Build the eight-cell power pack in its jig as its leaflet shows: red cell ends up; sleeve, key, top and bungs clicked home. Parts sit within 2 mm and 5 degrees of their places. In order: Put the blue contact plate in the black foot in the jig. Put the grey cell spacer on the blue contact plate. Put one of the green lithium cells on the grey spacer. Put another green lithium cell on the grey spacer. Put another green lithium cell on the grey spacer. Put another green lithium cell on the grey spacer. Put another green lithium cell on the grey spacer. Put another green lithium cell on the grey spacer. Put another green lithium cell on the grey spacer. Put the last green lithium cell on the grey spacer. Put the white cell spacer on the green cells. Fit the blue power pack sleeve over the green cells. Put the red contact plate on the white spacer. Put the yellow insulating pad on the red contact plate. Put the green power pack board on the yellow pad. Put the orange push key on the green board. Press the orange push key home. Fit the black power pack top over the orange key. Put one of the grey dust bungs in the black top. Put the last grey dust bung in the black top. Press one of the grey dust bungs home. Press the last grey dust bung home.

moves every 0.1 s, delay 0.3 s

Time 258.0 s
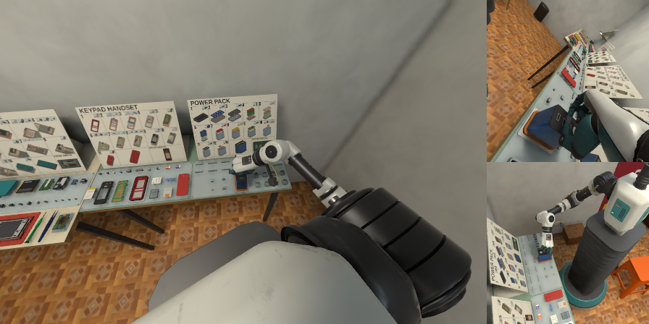C555 R498649339488597523401490490005t518532606i518560607m507545564r490542558l478541552e581612279 E471554

R501500498494501497500
R500500500488501495500
R499500502483501493500
R498500502483500493500
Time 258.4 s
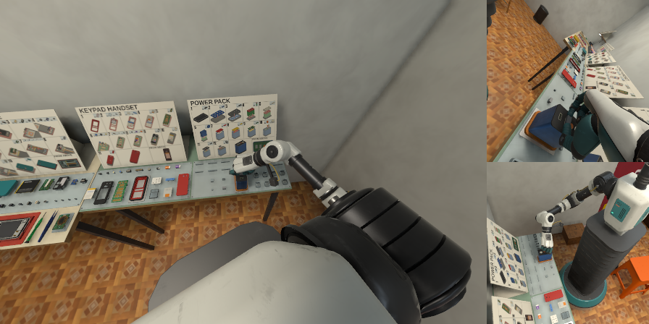C555 R499649339487597522401489489005t517533605i518560607m507545564r490542558l478541552e582612278 E471554

R498500501487500495500
R498499500492500498500
hold
R499499499
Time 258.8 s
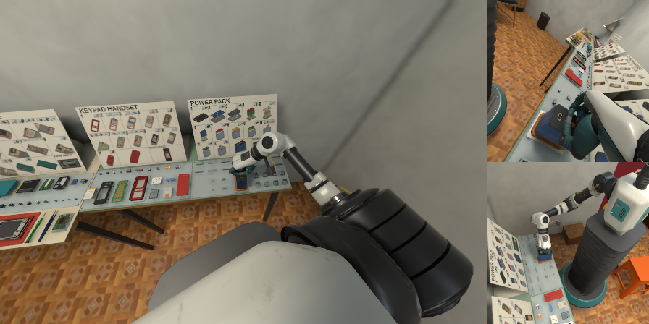C555 R499650339495600501400496492005t518533605i518560607m507545564r490542558l478541552e575614284 E471554

R499499499500500500500
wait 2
Rt499500500i500498499
R500499499t499500500i500499500
Rt500498500i500502500
Rt500496501i500504500
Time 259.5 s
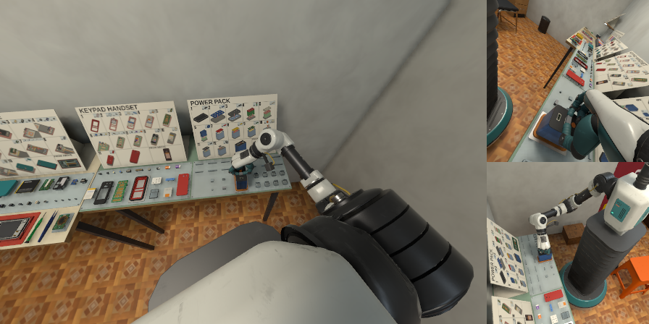C555 R499650339496600496400496492005t518533605i518560607m507545564r490542558l478541552e571615286 E471554

Rt500495501i500504500
hold
Rt500496500
hold
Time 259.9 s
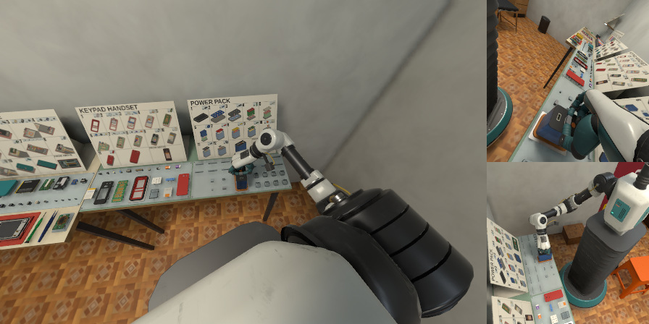C555 R499650339496600496400496492007t518531605i518562607m507545564r490542558l478541552e572615286 E471554

Rt500497500
R500498499
R500496499
R499492499t500499501
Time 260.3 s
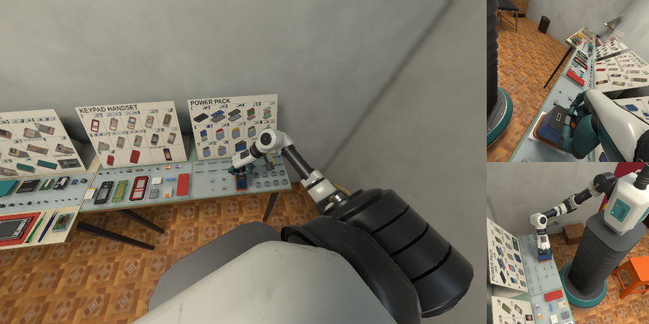C555 R499650339496600496400496492012t518528605i518565607m507545564r490542558l478541552e572615286 E471554

R499487499t500501501i499501500m500499503r500500502l500500502
R493486497m500499506r500498503l500500503
R483488493501500499500m500499507r500499506l500499503
R468495488502500498500i500501500m500500506l500500503
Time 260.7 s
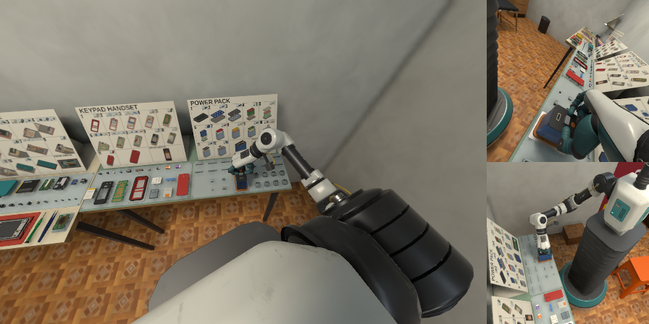C555 R499649339496600496400496492014t518526605i518565608m507545564r490542558l478541552e572614287 E471554

R456506485503500498500m500500504r500500504l501498503
R455517484503500498500m500500503l501498503
R465527487502500498500r500500502l501499503
R479533491
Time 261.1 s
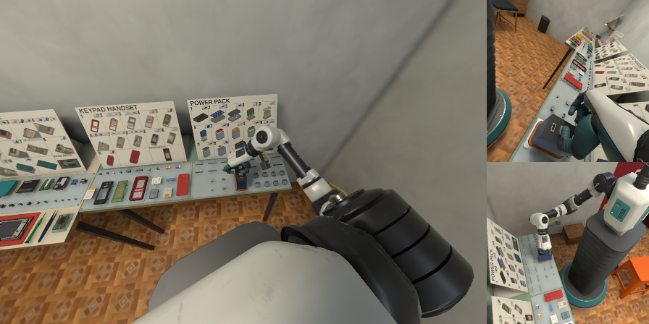C555 R493646337497600497400497492012t518527606i517566608m507543571r490540563l478540556e567616287 E471554

R491536496r500500501
R498534498
R500528499
R500519498
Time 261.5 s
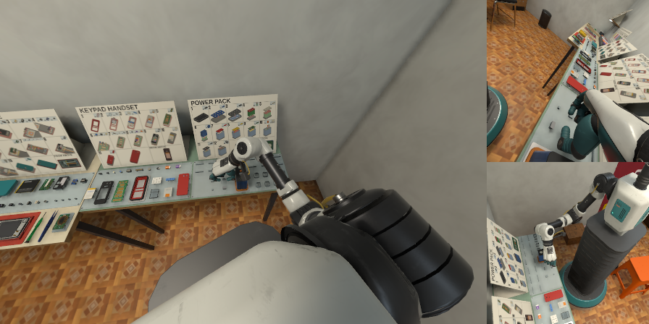C555 R480655333500600500400500492013t518527606i518567608m507543574r490540565l479539559e552623280 E471554

R500509498
hold
hold
R499504499
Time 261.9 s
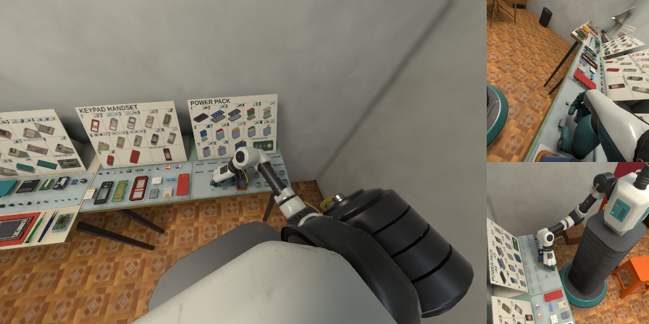C555 R479667332500600500400500492013t518527606i518567608m507543574r490540566l479539559e550625277 E471554

R499509499
R499510499
R500507499
hold
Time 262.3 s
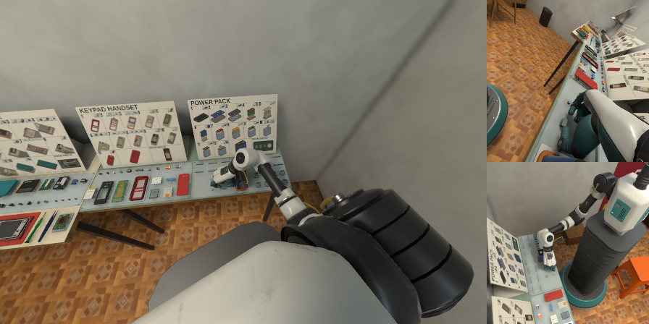C555 R479668333500600500400500492013t518527606i518567608m507543574r490540566l479539559e550625277 E471554

hold
hold
Rt500505500i500495500
hold
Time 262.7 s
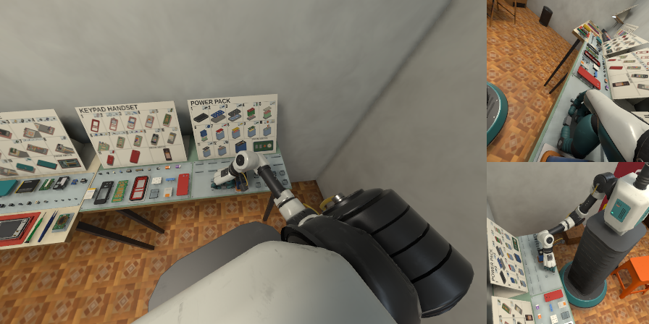C555 R479672332500600500400500492013t518527606i518567608m507543574r490540566l479539559e550625276 E471554

hold
Ri501495500
Rt500497500i501495500
R499499499t500497500i500499500
Rt500501499i500499499m500500499r500500499l500500499
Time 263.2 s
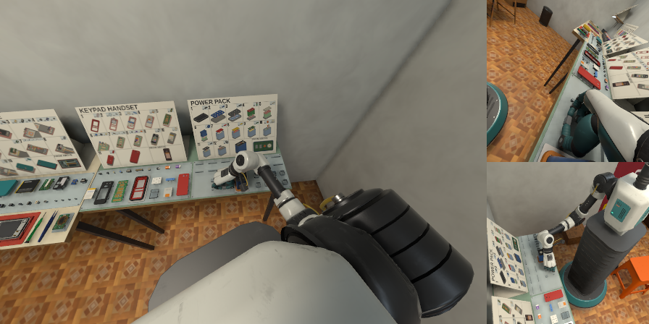C555 R479672332500600500400500492006t518531606i518562608m507543574r490540566l479539559e550625276 E471554

Rt500503499i500498498m500500497r500500497l500500497
R500498499t500505498i500496498
R500497499t500504499m500500497r500500497
R500494499m500500497r500500497l501501498
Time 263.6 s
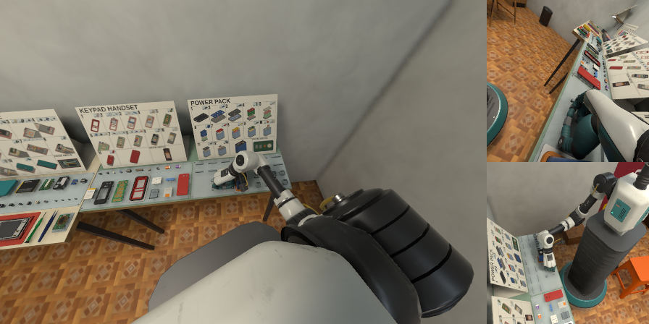C555 R479672333500600500400500492007t518529606i518560608m507543574r490540566l479539559e550625276 E471554

R500491499m500500497l501501498
R499487499i501496499m500500497r500500497l501501498
R499481499m500500497l500500498
R499474499
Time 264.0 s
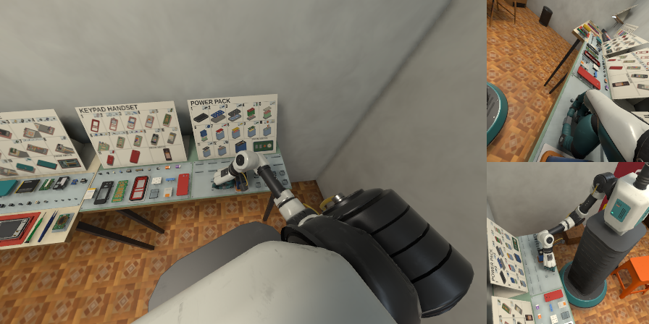C555 R479671333500600500400500492005t518532606i518560607m507543570r490540562l479540556e550625276 E471554

R500463499m500501498r500501498l500501498
R503456499502500500500
R517458500507500502500
R533466501512500504500i500495498m500500499r499501499
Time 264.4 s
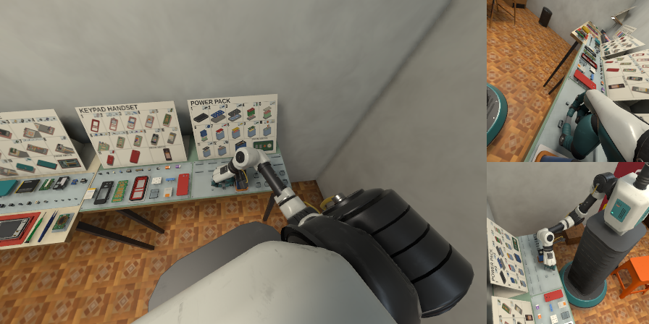C555 R479665333500600500400500492004t518532606i518560608m507543566r490540559l479540554e550625277 E471554

R543479501515499506500
R543488501515499506500
R534496501513499505500
R523499500509499503500
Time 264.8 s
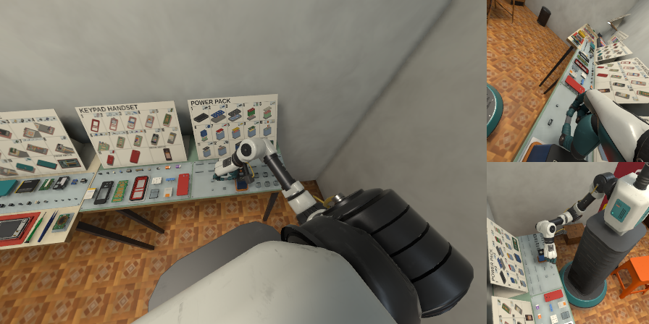C555 R485650333497600508400498492005t518532606i518560608m507544565r490541558l479541552e561622279 E471554

R511500499505500502500
R503500499
hold
hold
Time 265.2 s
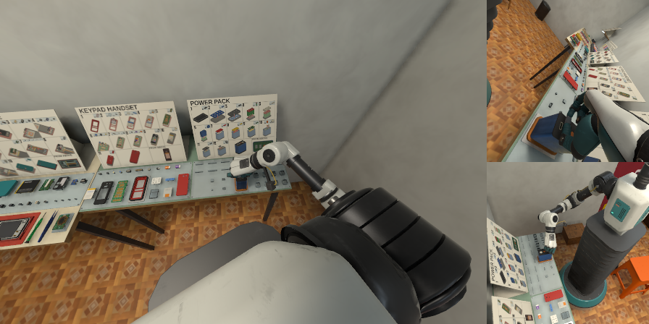C555 R498647335490596525401493490005t518532606i518560608m507544564r490542558l479541552e582612277 E471554

hold
hold
R500501500500499501500
R500503500499499503500
R500504499
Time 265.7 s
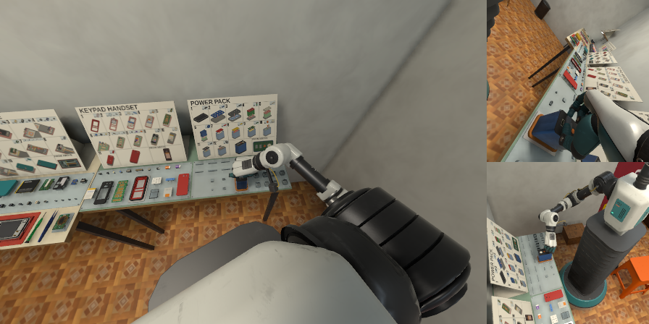C555 R499647335490596526401492490005t518532606i518560608m507544564r490542558l479541552e585611276 E471554

R500503498
R501501497
R501500497
R501500498494501497500
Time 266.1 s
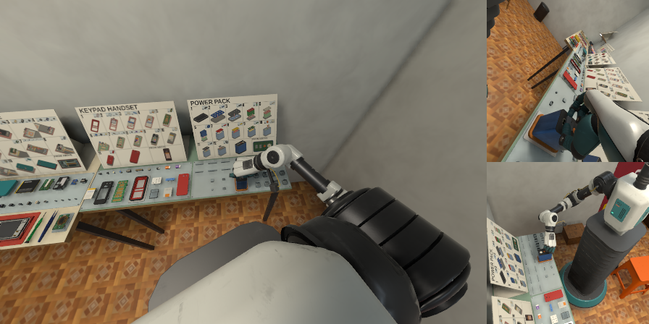C555 R499649335487596525401489490005t518532606i518560608m507544564r490542558l479541552e585611276 E471554

R500500500487501495500
R499500501483501493500
R498500502483501493500
R498500502487500495500
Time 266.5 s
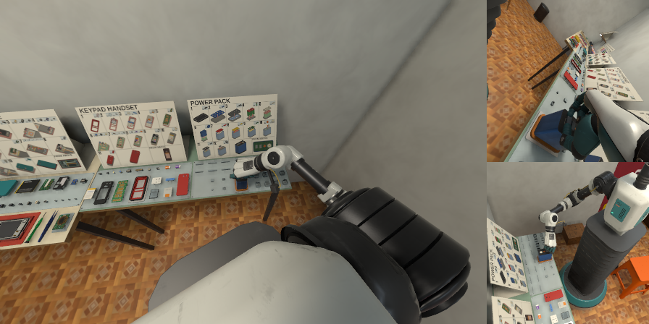C555 R500649334488597523401490490004t516533606i518560608m507544564r490542558l479541552e585611276 E471554

R499500501492500497500
hold
hold
R499499499500500500500
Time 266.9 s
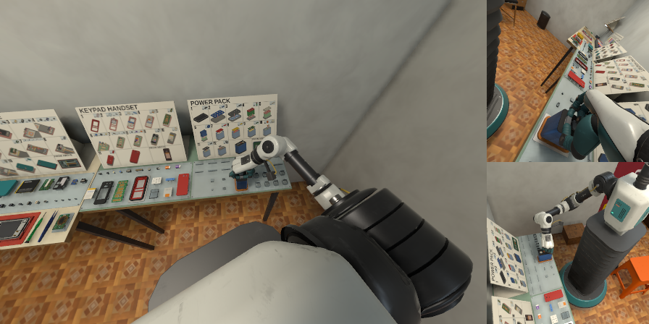C555 R500650334496600502400496492004t518533606i518560608m507544564r490542558l479541552e576614282 E471554

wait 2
R500499499t500501500i500498499
Rt500501500i500499500
Rt500498500i500502500
Rt500495501i500504500
Rt499493500i499507499m500500502r500500502l500499502
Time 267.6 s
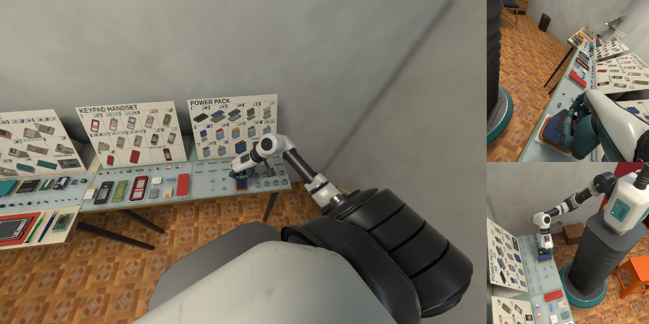C555 R499650334497600499400497493005t518532606i518560608m507544564r490542558l479541552e575615283 E471554

Ri499507500m500499506r500498503l500500503
Rt499495500i499504500m500500506r500499506l500498505
Rt500496500i500501500m500500506l500499503
Rt500498500m499500505r500500505l501498504
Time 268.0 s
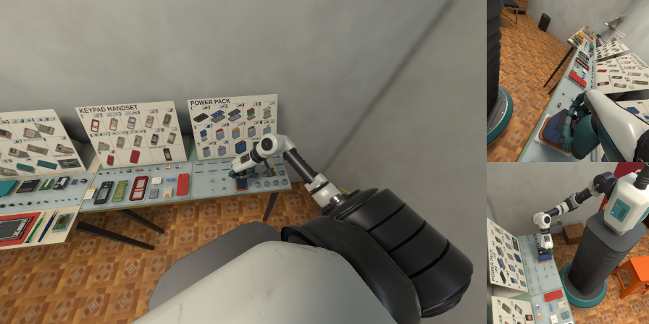C555 R500650335497600499400497493010t518529606i518564608m507544565r490541558l478541553e575614283 E471554

R500498499t500502500i500498499m499500503
R500496499t500505500i500496499m500500498r500501498l501500499
R499491499r500500497
R499483499i500497499m500500497
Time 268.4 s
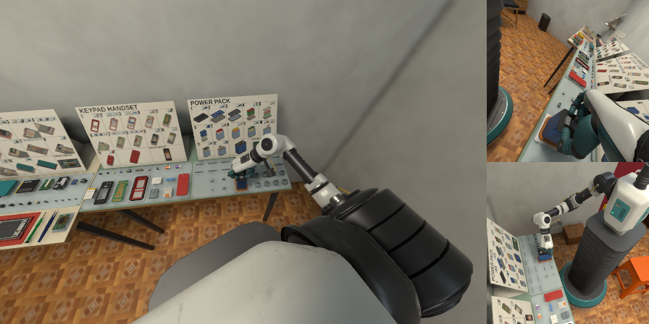C555 R500650334497600499400497493016t517524606i517568607m507544572r490540564l478539557e575614283 E471554

R499478499t500499501i499502501m500500502r500500502l500500502
R499478499m500499503r500500502l500500502
R499483498r500500502
Rt500499500i500501500m500500502r500500502l500500501
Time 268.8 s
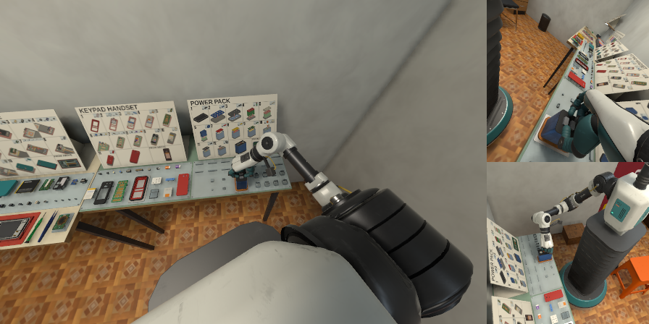C555 R500647334497600499400497493010t517529606i518564607m506544570r490540562l479539557e576614284 E471554

R500496499
hold
hold
hold
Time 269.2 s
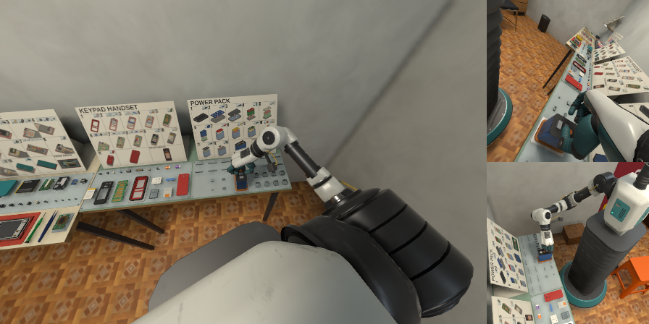C555 R500641334497600499400497493012t517527607i517567608m506543573r490540565l478539559e577612286 E471554

Rt501498503i499504506m500500504
Rt501489513i500516516m499504521
Rt501475517i503530517m498525542
Rt497467514i506533510m499548545
Rt499474506i505519503m501558530
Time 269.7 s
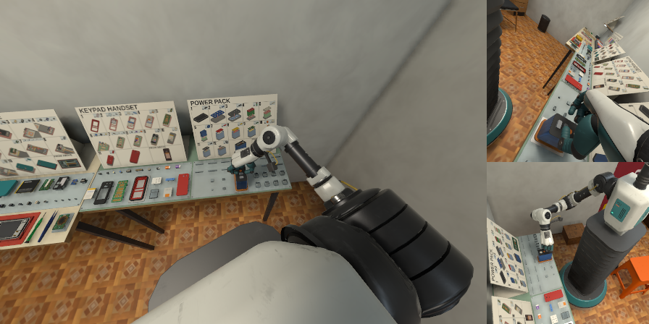C555 R500641335497600499400497493014t517527607i517568609m506543575r490540566l478539559e577612286 E471554

Rt498484499i504506500
Rt499493498i502503499m501519501
Rm501507499
hold
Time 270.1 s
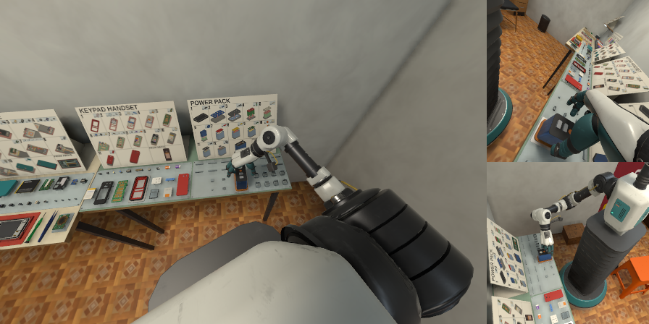C555 R500641335497600499400497493084t516495625i521603625m505585625r490540566l478539559e577612286 E471554

hold
hold
hold
hold
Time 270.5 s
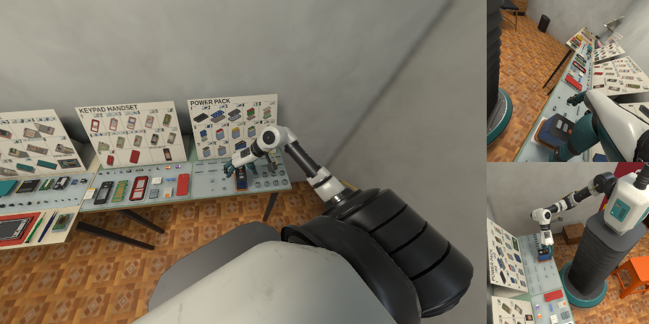C555 R500641335497600499400497493096t515488623i523603625m507606625r490540566l478539559e577612286 E471554

Rt500511501i501496500m500494500
Rt500517501i501490500m500488500
Rt500516501m500488500
Rt500513500m500488500
Rt500514500i500493499m500488500
Rt500514500i500489500m500488500
Rt500513500i500488500m500488500
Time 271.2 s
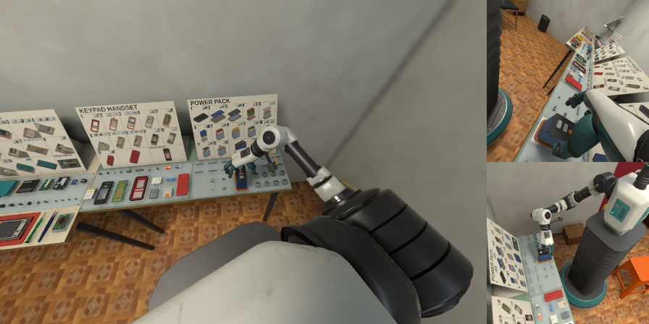C555 R500641335497600499400497493077t515503624i524593626m507596625r490540566l478539559e577612286 E471554

Rt500510500i500488500m500488500
Rt500508500i500488500m500488500
Rt500508500i500488500m500488500
Rt500499500i500499500m500499500
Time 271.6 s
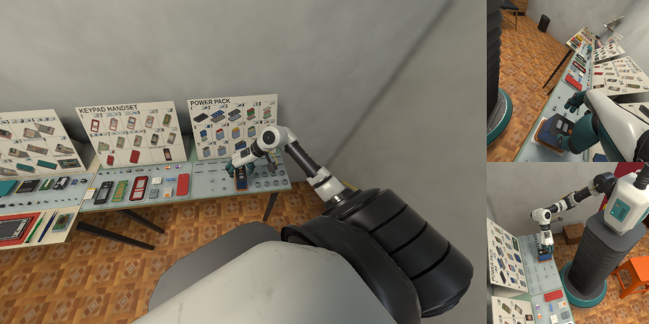C555 R500641335497600499400497493050t515518624i524583626m507582625r490540566l478539559e577612286 E471554

Rt500504499i499497499m500497499r500500498l501500499
Rt500499500i500498500m500499500r501500500l501500500
Rt500505499i500494499m500495499r500500499
Rt501505499m500496499r500500497l500500498
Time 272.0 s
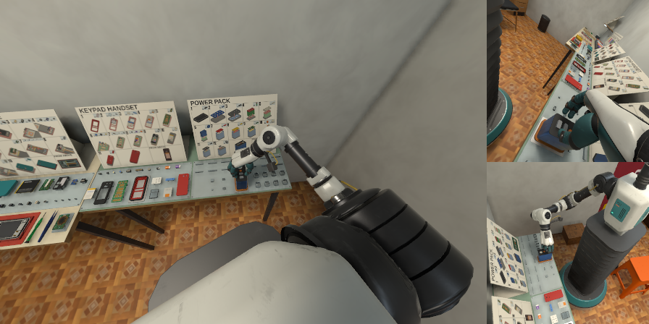C555 R500641335497600499400497493028t515526624i524570626m507569625r490540566l478539559e577612286 E471554

Rt500499500i499500500m499500500r500500501l500500501
Rt500502500i500499500m500499500r499500500l500500499
Rt500499501i500499501m500499501r500500502l500500502
Rt500501500i500499500m500499500
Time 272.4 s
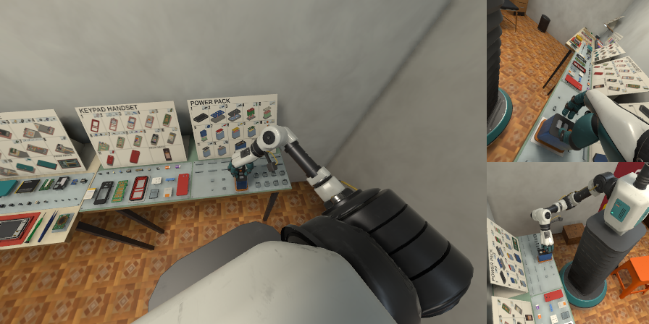C555 R500641335497600499400497493023t515529624i524567625m507566624r490540565l479539559e577612286 E471554

Rt500499501i500499501m500499501
R499498499i500499500
R496499501500499503500
R493500504500499506500
R491500506500498507500
R491500507500498507500
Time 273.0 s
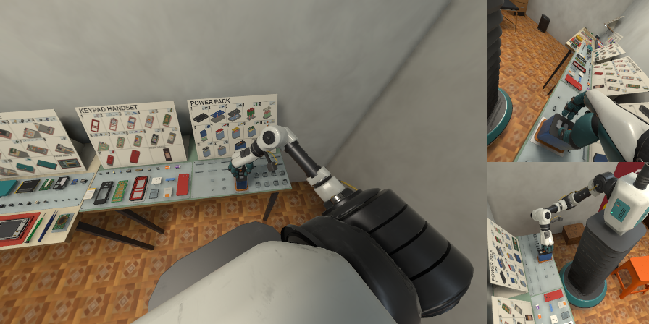C555 R500641335497600499400497493022t515528625i524565626m506565626r490540566l479539560e577612286 E471554

R491500507500498507500
R493500505500498507500
R495499502
hold
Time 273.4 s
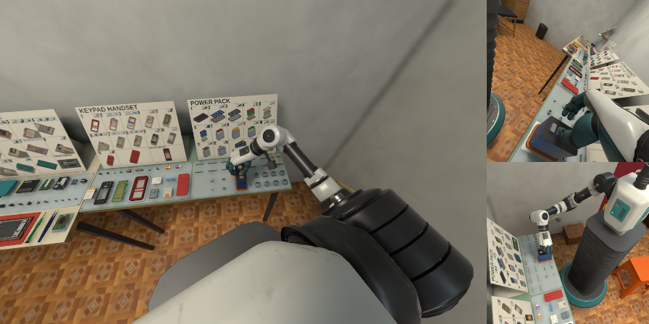C555 R496642337488599498401488490022t515528625i524565625m506565626r490540566l479539560e575613287 E471554

hold
R500499499
hold
R500500499
R500502499
R499503499
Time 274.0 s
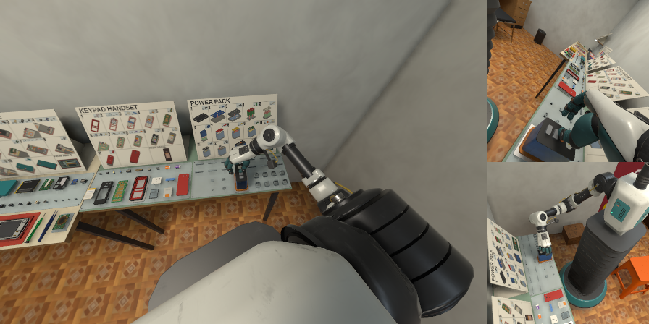C555 R494642339483598498402483489022t515528625i524565625m506565626r490540566l479539560e573614287 E471554

R499503499
R500503499
R500504499
R500505499
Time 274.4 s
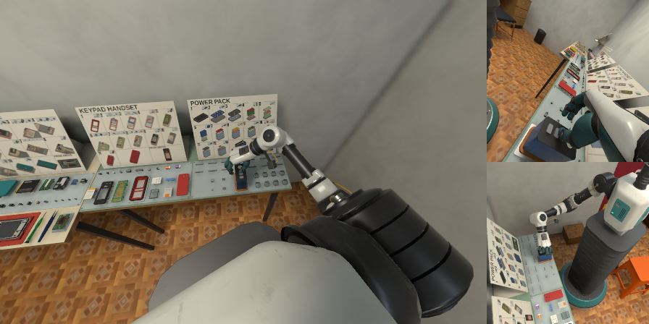C555 R494643339483598498402482489021t515529625i524565625m506565626r490540566l479539560e573614287 E471554

R499506499
R499507499t499498500
R499508499t499497500
R499509499
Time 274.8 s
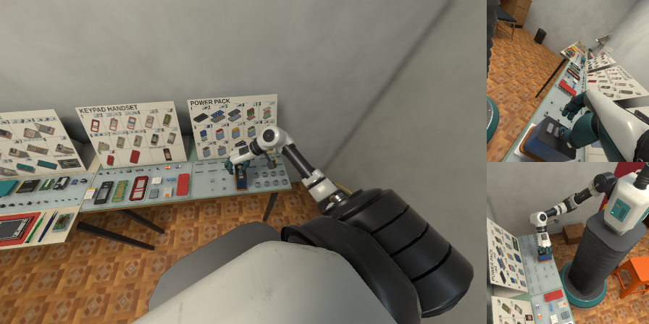C555 R494643339483599498402483488020t515530624i524565625m506565626r490540566l479539560e572614287 E471554

R499510499
R499511499t499496502
R499512499
hold
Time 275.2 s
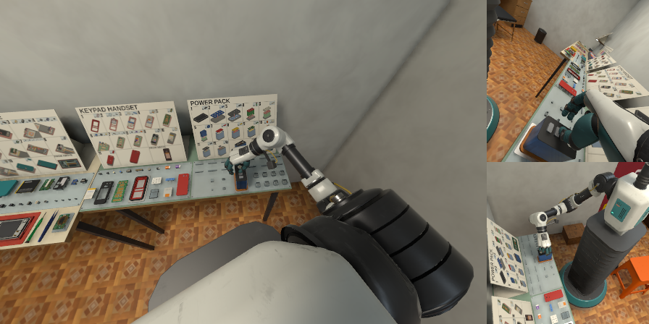C555 R494643339483599498402483488020t515530623i524565625m506565626r490540566l479539560e572614287 E471554

R499513499t499494502
R499511499
R499507499t499493502
R499501499
R499495499t499492503
R499493499
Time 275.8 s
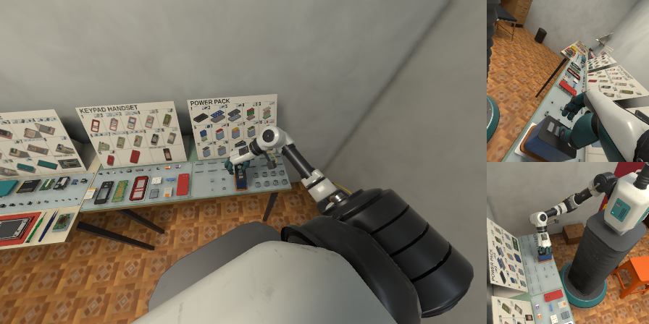C555 R494643340483599499402483488019t515531623i524565625m506565626r490540566l479539560e572614287 E471554

R499493499t499494501
Rt500502499
Rt501505498
hold
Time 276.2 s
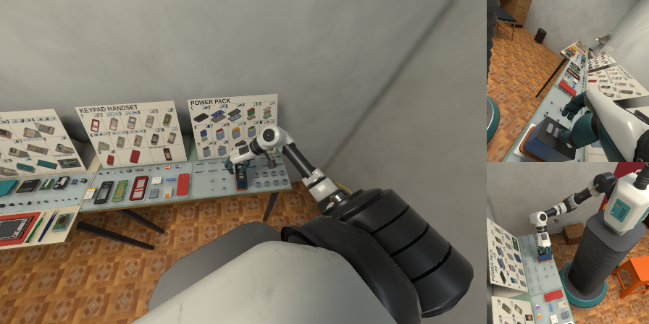C555 R495642339483599498402483489026t514524626i524565625m506565626r490540566l479539560e573614287 E471554

R501499498500500499500
R510499496501500495500
R520499494501500489500
R523500493502500487500
